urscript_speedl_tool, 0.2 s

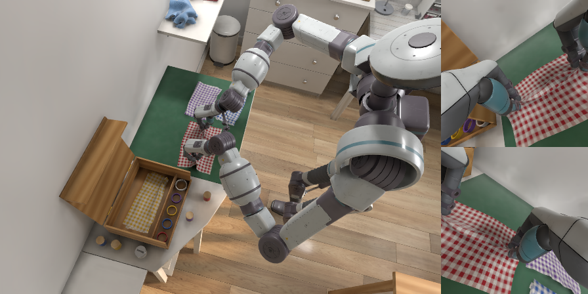R 24 1285 836, -1 100 -1, -97 0 25, 0, tips 20 43 155, 29 61 154, 6 60 154. L -9 1274 656, -1 100 1, 97 1 -24, 0, tips 21 -45 154, 30 -62 155, 6 -60 154. Base. Camera 1328, 8 87 49, 100 -9 0

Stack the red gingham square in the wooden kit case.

speedl(in_tool([0.001, -0.004, -0.049, 0.00, 0.00, 0.00]), a=5) # right
rq_move(255) # right
set_thumb([0.000, 0.000, 0.000]) # right
set_index([0.000, 0.000, 0.000]) # right
set_middle([0.000, 0.000, 0.000]) # right
speedl(in_tool([0.002, -0.005, -0.021, 0.00, 0.00, 0.00]), a=5) # left
rq_move(255) # left
set_thumb([0.000, 0.000, 0.000]) # left
set_index([0.000, 0.000, 0.000]) # left
set_middle([0.000, 0.000, 0.000]) # left
set_base([0.000, 0.000, 0.00])
